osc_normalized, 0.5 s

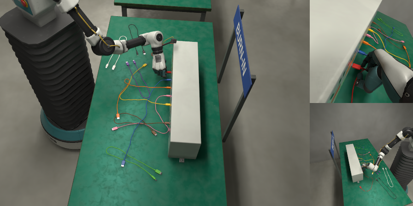R 287 -615 33, 17 -25 -95, -82 -57 0, 8, tips 17 30 108, 18 64 108, 6 43 73, -10 40 65, -22 39 59. Base. Camera -666 -1230 1344, 47 33 -82, 62 -79 3

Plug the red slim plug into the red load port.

[-0.008, 0.004, 0.039, 0.000, 0.000, 0.000, 0.81, -0.001, -0.001, -0.008, 0.000, 0.000, 0.000, 0.000, 0.000, 0.000, 0.000, 0.000, 0.000, 0.001, -0.006, 0.000, 0.000, 0.000, 0.000]
